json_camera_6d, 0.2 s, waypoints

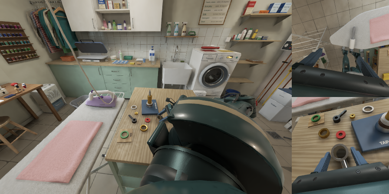R 108 156 726, -74 59 34, -4 -54 84, 64. L -515 197 -48, 0 84 55, 53 -47 71, 110. Base. Head -58 33. Camera 566, 0 -84 -55
{"right": {"position": [0.108, 0.156, 0.726], "rotation": [-0.674, -0.608, -0.418, -0.039, -0.536, 0.843], "gripper": 0.064}, "left": {"position": [-0.515, 0.197, -0.048], "rotation": [-0.851, -0.288, 0.439, 0.525, -0.466, 0.712], "gripper": 0.110}, "base": [0.000, 0.000, 0.000], "head": [-1.017, 0.580]}

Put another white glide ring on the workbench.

{"right": {"position": [0.131, 0.137, 0.716], "rotation": [-0.680, -0.604, -0.416, -0.040, -0.536, 0.843], "gripper": 0.064}, "left": {"position": [-0.515, 0.197, -0.049], "rotation": [-0.851, -0.288, 0.439, 0.525, -0.466, 0.712], "gripper": 0.110}, "base": [0.000, 0.000, 0.000], "head": [-1.016, 0.580]}
